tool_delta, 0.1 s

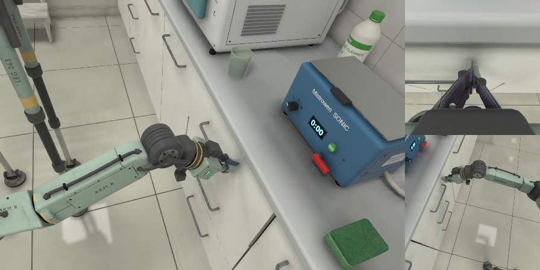R 160 593 415, 73 62 28, 35 0 -94, 0. Camera 1380, 11 75 65, 99 -14 0

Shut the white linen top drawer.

R506500507500500500500
